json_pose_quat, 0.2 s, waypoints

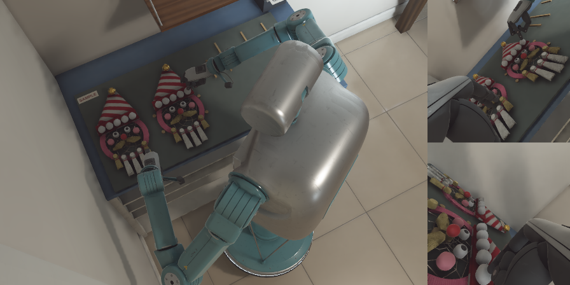R 509 -161 63, 27 23 -94, 72 60 35, 0, tips 21 44 80, 17 47 124, 6 43 74. L 376 209 163, 0 0 -100, -77 64 0, 96, tips 15 12 123, 21 -106 124, 4 -106 125. Base. Camera -78 497 1553, 23 -32 -92, -84 -55 -2
{"right": {"position": [0.509, -0.161, 0.063], "rotation": [0.075, 0.415, 0.892, 0.162], "gripper": 0.000, "thumb": [0.021, 0.044, 0.080], "index": [0.017, 0.047, 0.124], "middle": [0.006, 0.043, 0.074]}, "left": {"position": [0.376, 0.209, 0.163], "rotation": [0.001, -0.423, 0.906, 0.000], "gripper": 0.096, "thumb": [0.015, 0.012, 0.123], "index": [0.021, -0.106, 0.124], "middle": [0.004, -0.106, 0.125]}, "base": [0.000, 0.000, 0.000]}

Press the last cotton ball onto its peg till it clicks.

{"right": {"position": [0.507, -0.164, 0.045], "rotation": [0.069, 0.416, 0.894, 0.151], "index": [0.016, 0.050, 0.125]}, "left": {"position": [0.378, 0.209, 0.163], "rotation": [0.000, -0.423, 0.906, 0.000]}, "base": [0.001, 0.000, 0.000]}
